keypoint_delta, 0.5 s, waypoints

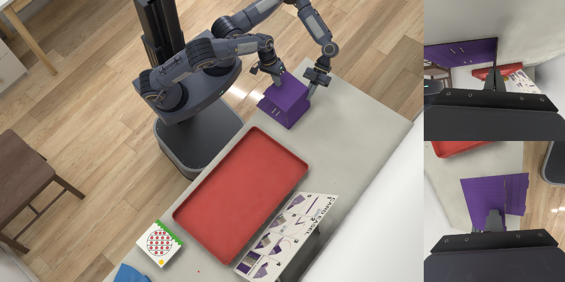R 181 1535 959, 32 90 -29, -67 43 61, 0. L 317 1613 928, -42 60 -68, 72 -24 -65, 2. Base. Camera 1694, -6 91 41, 100 7 0

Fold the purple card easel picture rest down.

R517601485498500500498500500 L497503503501499500508498493 B500500500
